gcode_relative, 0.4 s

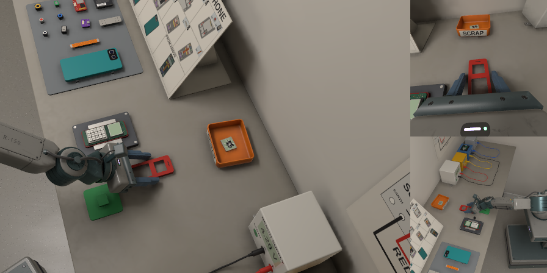R 648 0 17, 75 -25 -61, -32 -95 -1, 60. Base. Camera 422 -360 975, 36 32 -88, 77 -63 9

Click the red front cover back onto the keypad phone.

G91 G1 X-0.3 Y1.3 Z4.8 A0.0 B0.0 C0.0 S38.1
